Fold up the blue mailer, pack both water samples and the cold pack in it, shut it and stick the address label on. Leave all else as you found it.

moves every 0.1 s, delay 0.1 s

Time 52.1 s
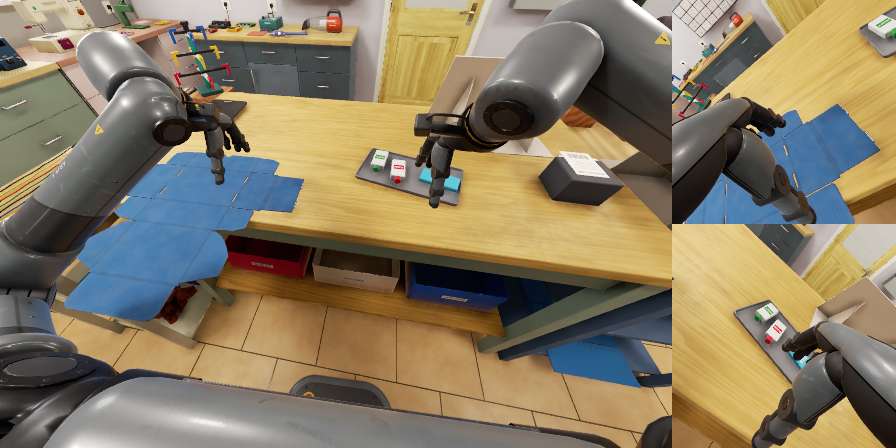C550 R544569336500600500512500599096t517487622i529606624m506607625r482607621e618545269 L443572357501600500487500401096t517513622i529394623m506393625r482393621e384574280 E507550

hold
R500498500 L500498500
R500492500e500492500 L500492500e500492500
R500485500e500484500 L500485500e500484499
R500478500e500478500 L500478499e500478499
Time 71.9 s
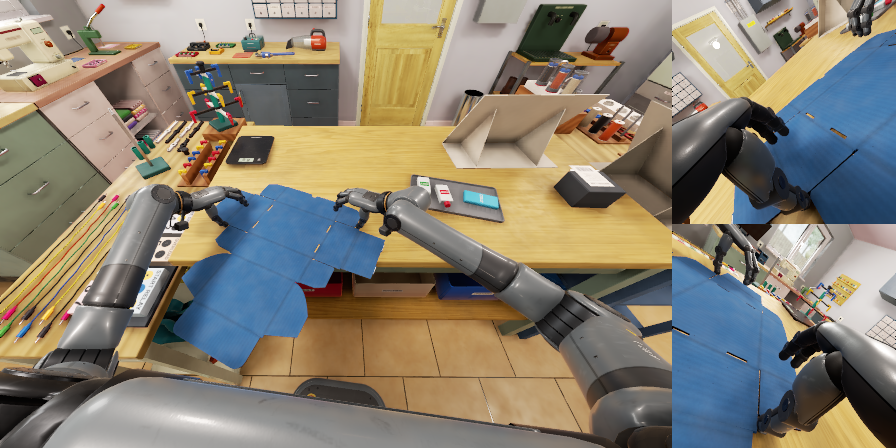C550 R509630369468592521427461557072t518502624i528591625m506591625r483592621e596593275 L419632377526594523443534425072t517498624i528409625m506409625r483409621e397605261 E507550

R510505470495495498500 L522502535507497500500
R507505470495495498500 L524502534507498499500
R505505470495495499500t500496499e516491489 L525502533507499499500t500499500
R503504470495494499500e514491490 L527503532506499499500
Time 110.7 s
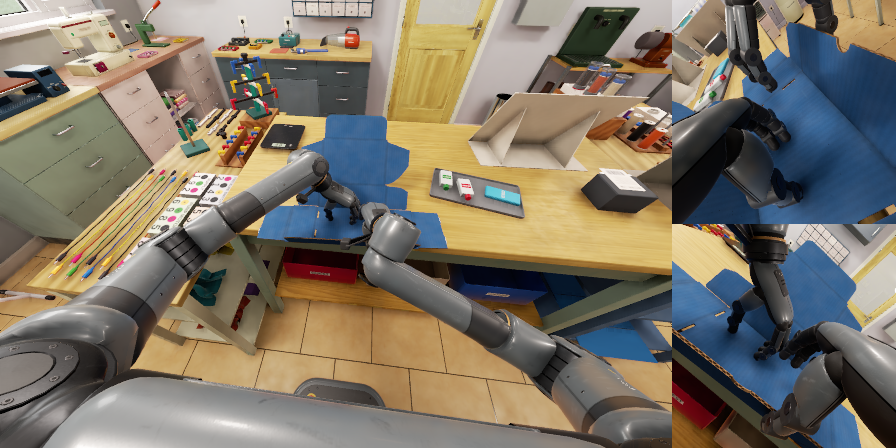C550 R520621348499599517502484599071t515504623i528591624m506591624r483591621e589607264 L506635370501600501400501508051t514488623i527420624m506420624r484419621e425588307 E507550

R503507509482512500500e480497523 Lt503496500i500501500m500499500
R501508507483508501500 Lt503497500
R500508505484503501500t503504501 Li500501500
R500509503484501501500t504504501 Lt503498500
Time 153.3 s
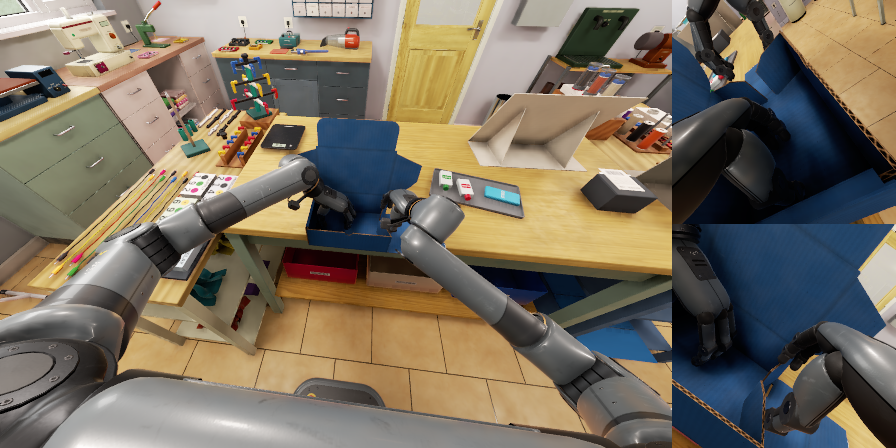C550 R538613355485595527504473596070t516503623i527588625m506591624r484587622e600604253 L501635366501600502400501505053t517489623i527419624m506419624r484419621e415583306 E507550

R531492494507514506500t500500501i500501500
R533497495508516507500t500502501m500499500 Lt500497500
R535500493509514508500
R539509488511508508500
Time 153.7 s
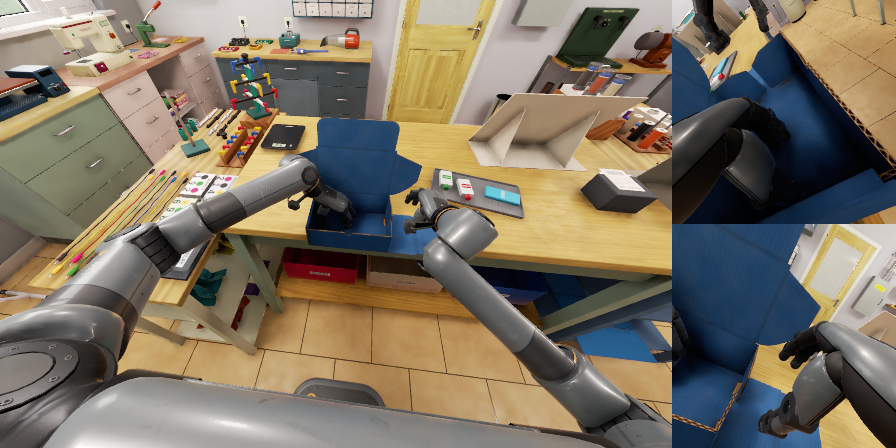C550 R553610352481589542527464589070t517504624i527590625m506590624r484589621e601607237 L501635365501600501400501505053t517489623i527419624m506419624r484419621e415583306 E507550

R542518484514502508500 L496519500
R542524481516499508500
R542527480517497508500
R540531481516496508500 Lt500497501
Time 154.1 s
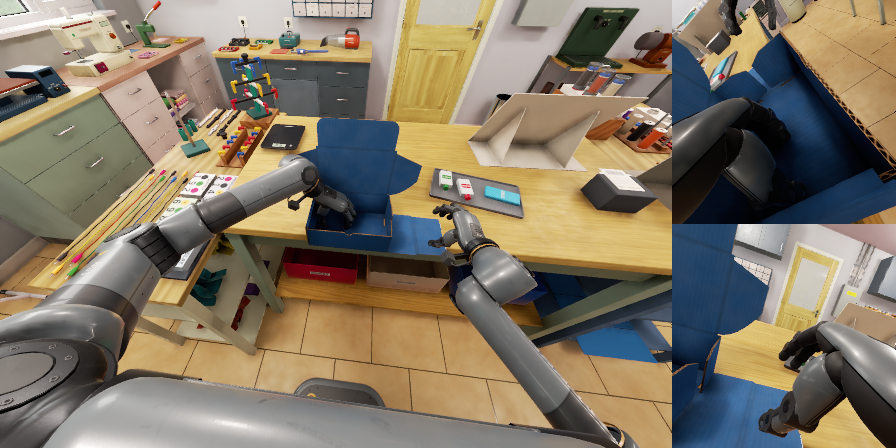C550 R571617343472574561533448579069t517504624i527590625m506590625r484589621e596607209 L501635366501600502400501505053t517489623i527419624m506420624r484419621e415583306 E507550

R535535484514497507500 Li500501501
R522546492509499504500
R507549500 Lt500497500
R500533504 Lt500496500i500501500
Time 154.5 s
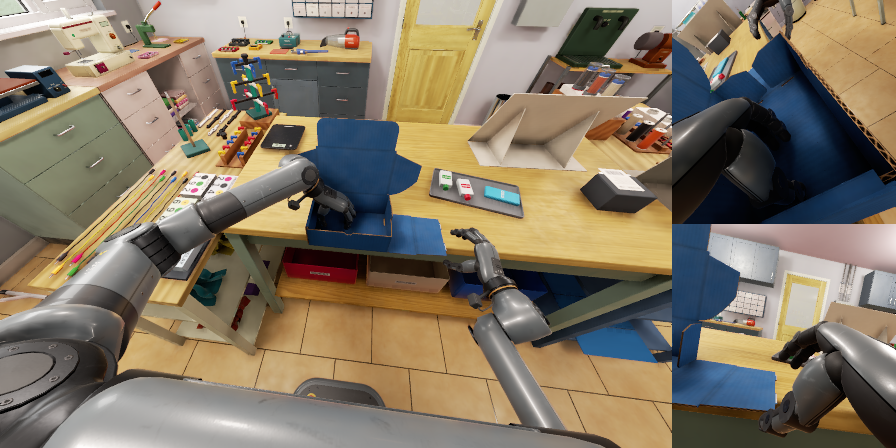C550 R581632338466563570534439571069t517504624i527590625m506590625r484589621e585610200 L501635366501600502400501505053t517489624i527419625m506420625r484419621e415583306 E507550

R499512504
L496520500
hold
Lt500497500
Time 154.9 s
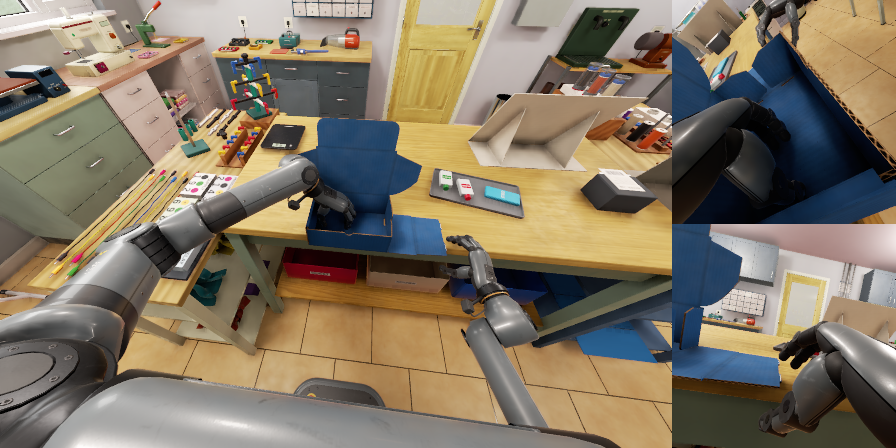C550 R581637338466563570535439571069t517504624i527590625m506590625r484589621e581613201 L501635366501600502400501505053t517489623i527419624m506420624r484419621e415583306 E507550

hold
R500501503
hold
R500501503
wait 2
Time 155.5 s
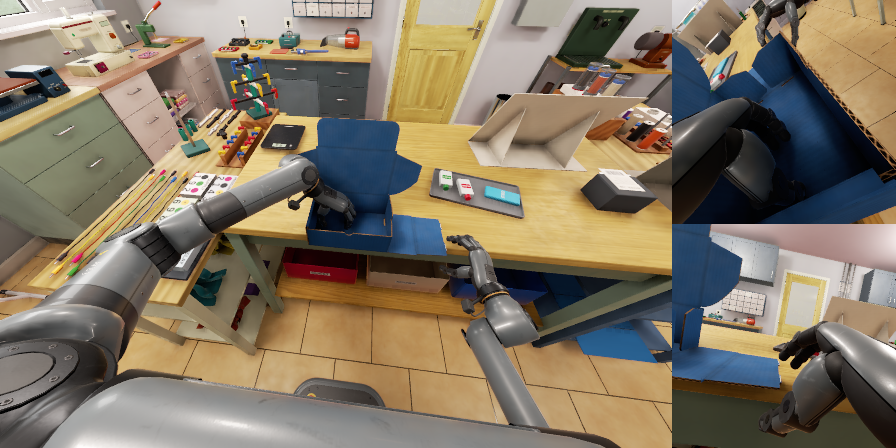C550 R581636338466563570535439571069t517504624i527590625m506590625r484589621e581612201 L501635366501600502400501505053t517489623i527419624m506420624r484419621e415583306 E507550

R500502505
R497502513500499500500 L496520500498500502500t500498500
R494501523
R493501527
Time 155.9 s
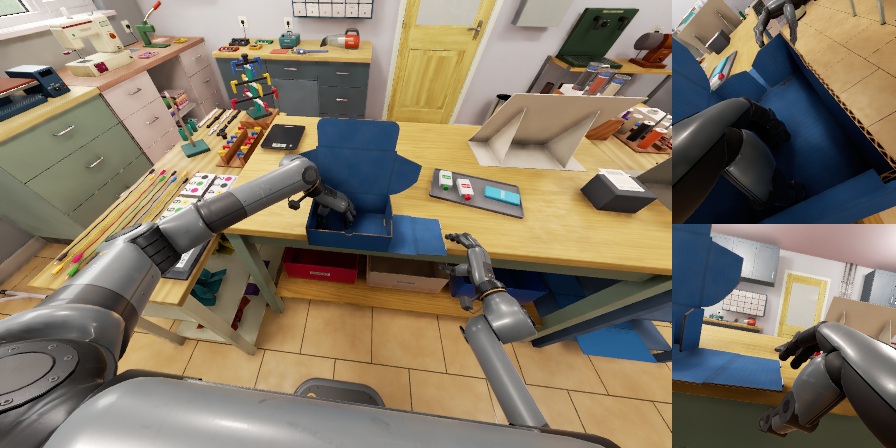C550 R580636341466562570534439571069t517504624i527590625m506590625r484589621e582613202 L501635366501600501400501505053t517489623i527419624m506420624r484419621e415583306 E507550

R494499526 Lm500499500
R495491518500500501500
R497482511
R496473509499500500500 Lt500497501
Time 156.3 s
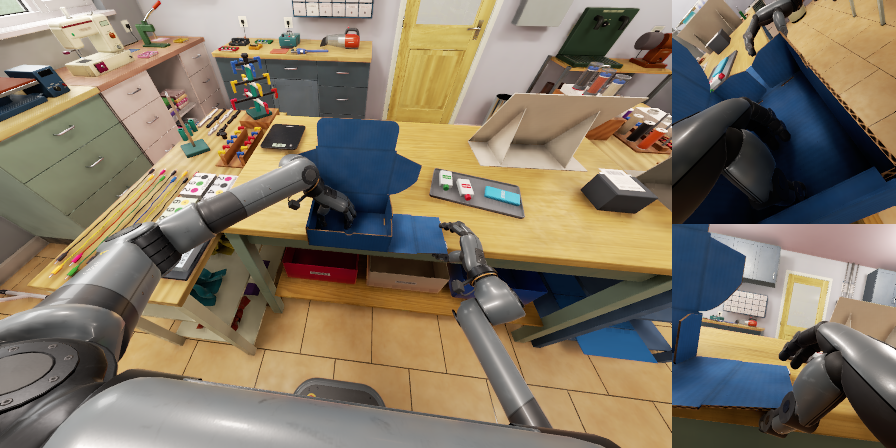C550 R577633349465562570534439571070t516503624i527590625m506590625r484589621e583615210 L501635366501600501400501505053t517489623i527419624m506420624r484419621e415583306 E507550

R493467510497501500500
R490466512492502500500t501502500e531485513
R487468513488503501500t501503500e539479521 Lt499495500i500502501m500500501
R486470512486504501500 Lt499494500i500503501
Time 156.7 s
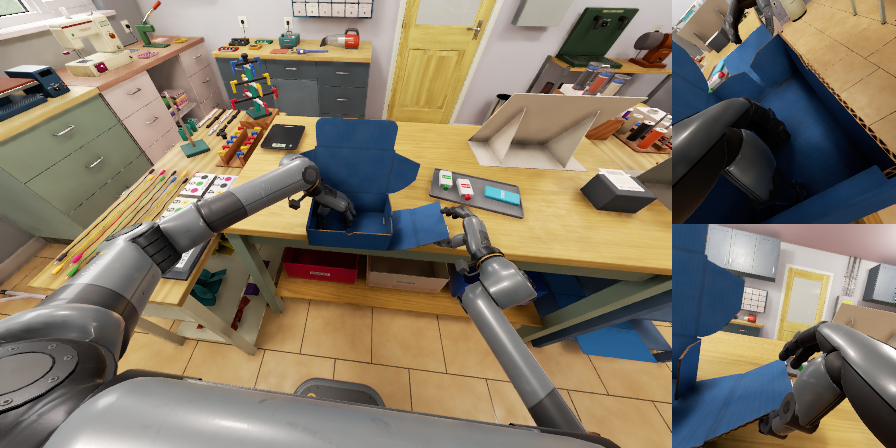C550 R574619352466567566536445575071t516502624i527590625m506590625r484589621e592611213 L501635366500600501400500504053t518489624i527419624m506420624r484419621e415583306 E507550

R486474511484504501500t501503500 Lt499493499m500501500
R485480510482502503500 Lt500494500
R484486510480501505500t501502500 Lt500497500i500502500
R483490510479501507500 Lm500499500
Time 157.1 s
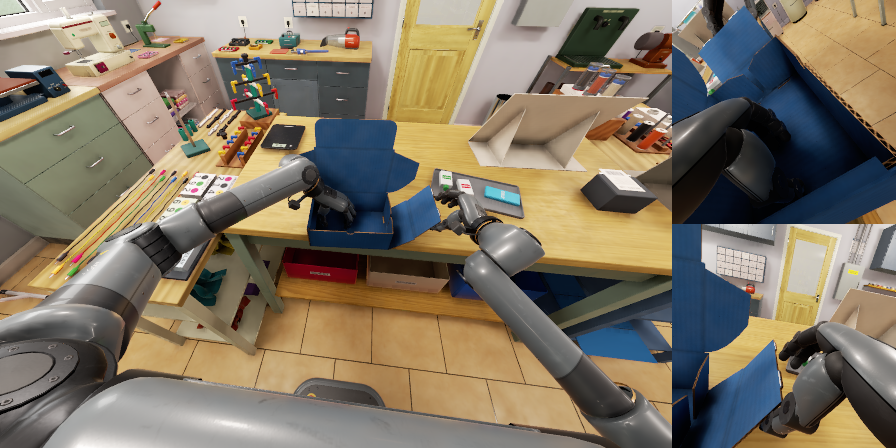C550 R568609354465580549541466585069t517505623i527590625m506590625r484589621e607602227 L501635366501600501400501505049t517485623i527419625m506420624r484419621e415583306 E507550

R482491510479500506500 Lt499500500i500501500
R481492509482495502500t501501500
R480494509484490497500
R480497509486486494500
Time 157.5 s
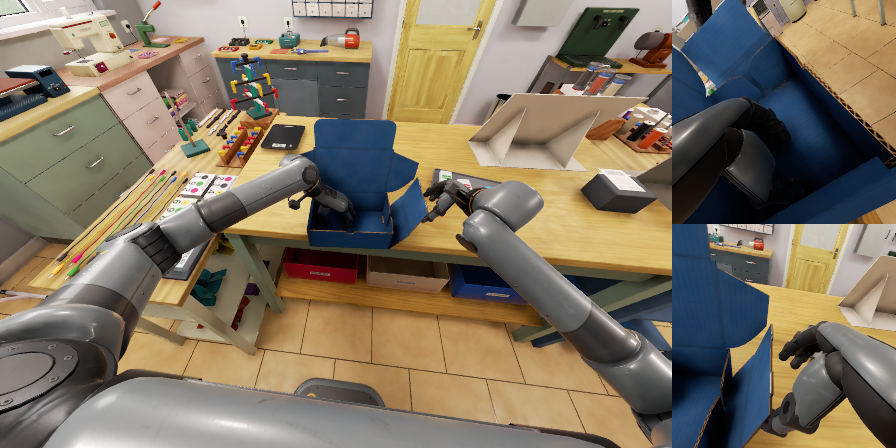C550 R559605356458588524537493592068t517506623i527590625m506590625r484589621e612594244 L501635366501600501400501505050t517486623i527420624m506420624r484419621e415583306 E507550

R479497509487484494500t502500500 Lt500500501
R476495510487484494500t505499501
R477497509488484493500t504499501
R479499506493481493500
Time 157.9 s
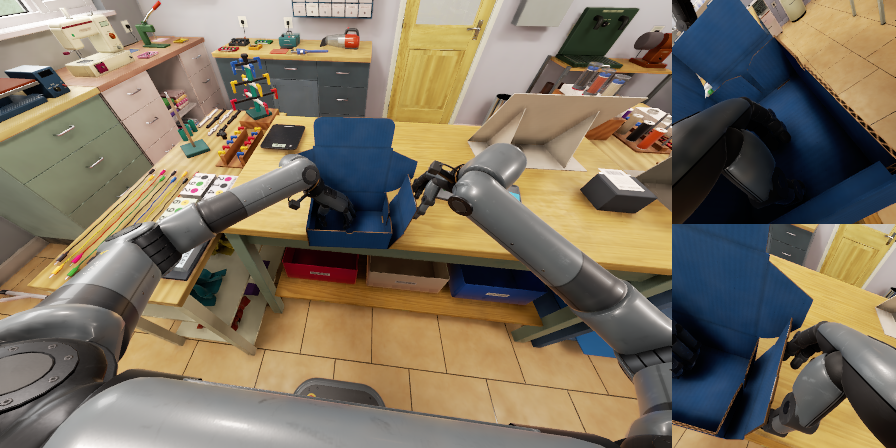C550 R549604358467594495512510599068t518505624i527590625m506590625r484589621e611585264 L501635366500600501400500505050t517487623i527421624m506420624r484419621e415583306 E507550

R481500502497478492500t500499500
R482500500500478492500t498499500i500499500
R482500501501477492500 Li500499501
R482501501501477493500
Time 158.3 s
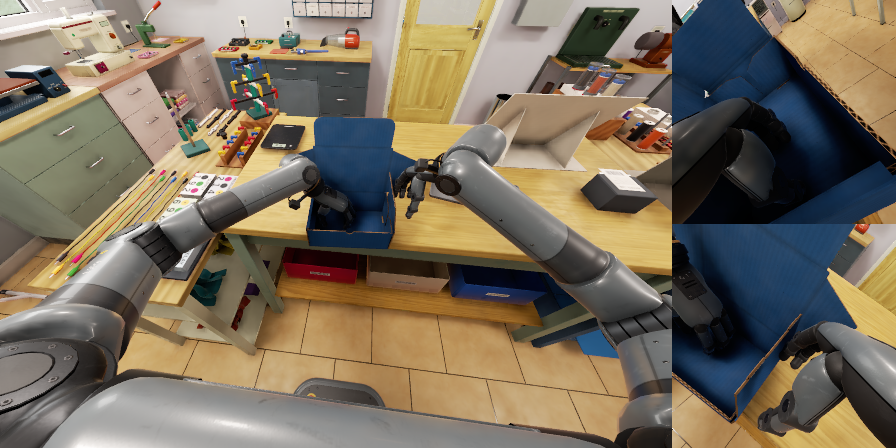C550 R541603357483597485480511597069t517504624i527589625m506590625r484589621e608582272 L501635366500600501400500505050t517487624i526421624m506420624r484419621e415583306 E507550

R485502500502477494500
R491504500504477497500
R496506501505476500500
R499507501505476500500
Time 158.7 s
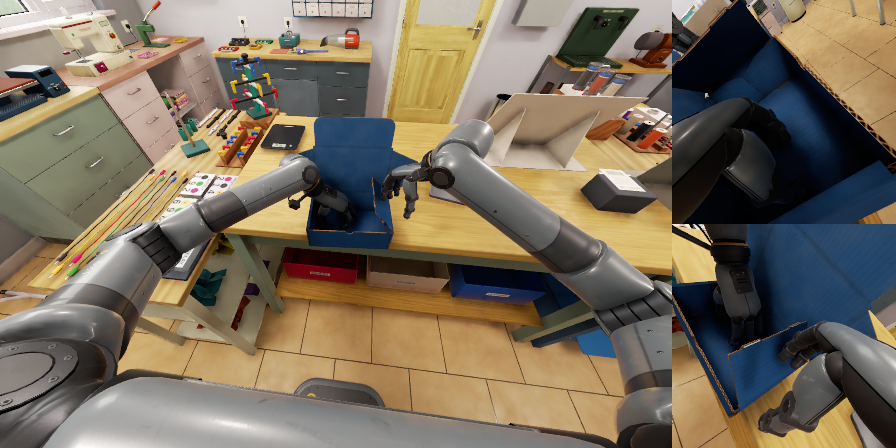C550 R538603356494599488449507586069t517504624i527588625m506590625r484589621e608580274 L501635366500600501400500505050t517487624i526421624m506420624r484419621e415583306 E507550

R500508501506476500500
R499508502506476500500i500501499
R499508502505476500500
R498509504503475500500
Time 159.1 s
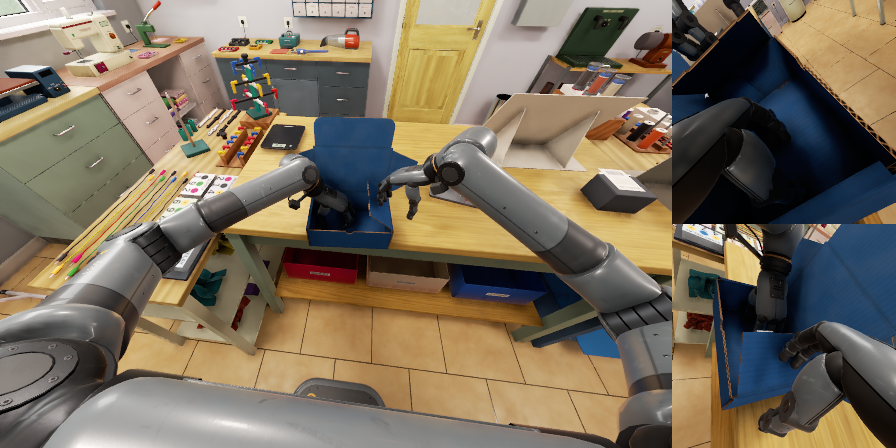C550 R538606355497600496422500563069t517504624i527588624m506590625r484589621e608580273 L501635366500600501400500505050t517487624i526421624m506420624r484419621e415583306 E507550

R496510505502475499500i500502500
R496511505501476497500
R496512504500477495500
R494513504499478491500i500502501
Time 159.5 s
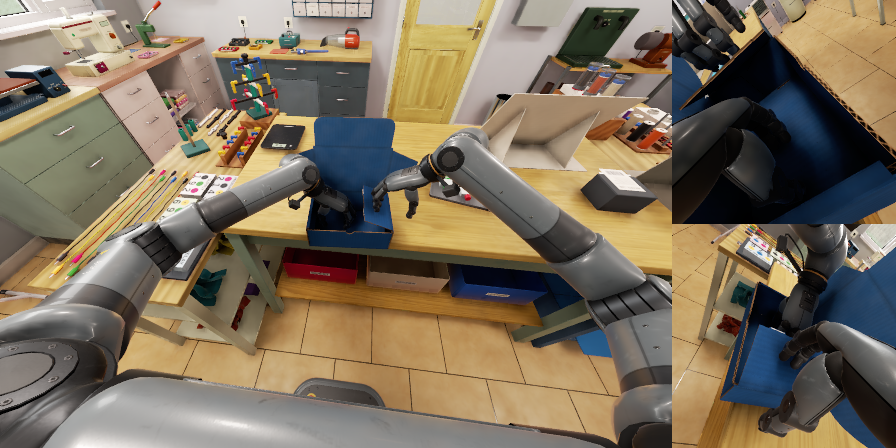C550 R536609356502600499405502531069t517504624i527589624m506590625r484589621e605579278 L501635366500600501400500505050t517487624i526421624m506419624r484419621e415583306 E507550

R494515504498481490500
R499519507499489501500
R505523510501495515500
R509522509502498523500i500499500
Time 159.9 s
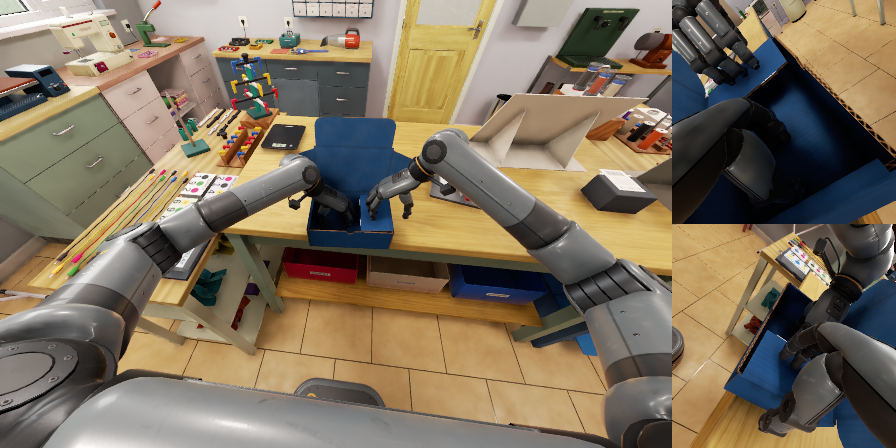C550 R536616357500600500401500512070t517504624i528591625m506589624r484589621e602581280 L501635366500600501400500505050t517486624i527420625m506419624r484419621e416583306 E507550

R507517506503499523500i500498500
R504510504502500514500
R501505504500501505500
R500503504
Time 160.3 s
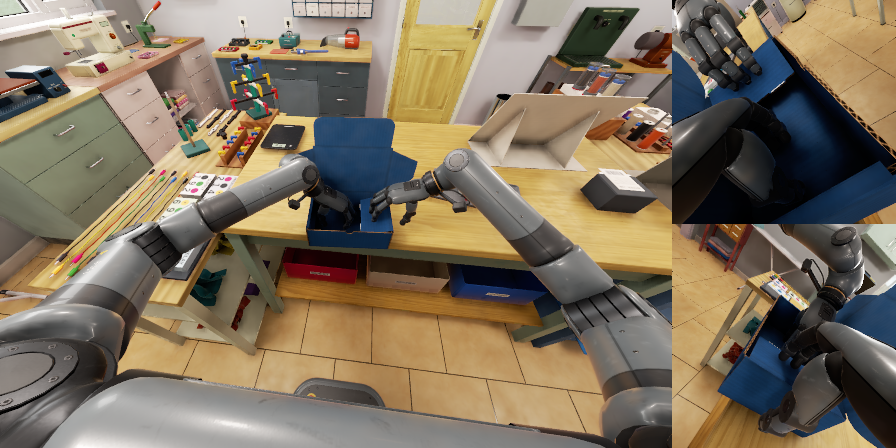C550 R536620358478598503403478511070t517504624i527589625m506590624r484589621e602587275 L501635366500600501400500505050t517487624i526421624m506419624r484419621e415583306 E507550

hold
Ri500499500r500498500
R499504505499499498500t500506499i499493499r501493500
R497506506499498497500t500510499i499489499r501489500
